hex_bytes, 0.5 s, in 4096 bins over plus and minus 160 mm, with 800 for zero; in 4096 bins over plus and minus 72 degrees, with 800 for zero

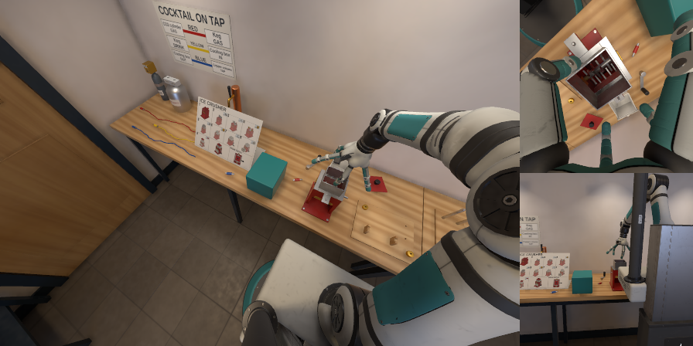R 329 577 399, -12 99 7, 48 0 88, 121, tips 0 -69 146, 112 -36 129, 41 55 147, -40 55 147, -113 -37 129. Base. Camera 840, 0 83 55, 100 0 0

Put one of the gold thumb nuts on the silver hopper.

7F080B7AA8008008003C780080080080080080080080080080C7F7801800800800800800800
